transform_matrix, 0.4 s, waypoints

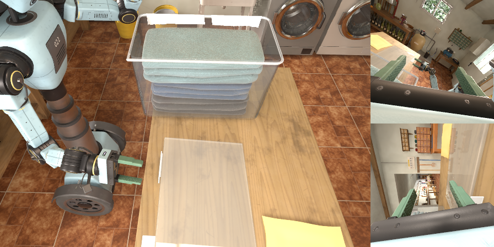R 460 -456 988, 99 -11 -10, -13 -24 -96, 73. L 409 59 1338, 7 -100 -7, -94 -9 34, 110. Camera 610 -854 1732, -1 63 -78, 100 2 1
right matrix: -0.083 -0.125 0.989 0.460 -0.964 -0.241 -0.111 -0.456 0.252 -0.962 -0.101 0.988; gripper: 0.073
left matrix: 0.340 -0.938 0.069 0.409 -0.043 -0.088 -0.995 0.059 0.939 0.336 -0.070 1.338; gripper: 0.110

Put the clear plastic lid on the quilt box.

right matrix: -0.211 -0.166 0.963 0.463 -0.977 0.017 -0.211 -0.474 0.018 -0.986 -0.166 0.895
left matrix: 0.341 -0.938 0.069 0.409 -0.043 -0.088 -0.995 0.059 0.939 0.336 -0.070 1.338
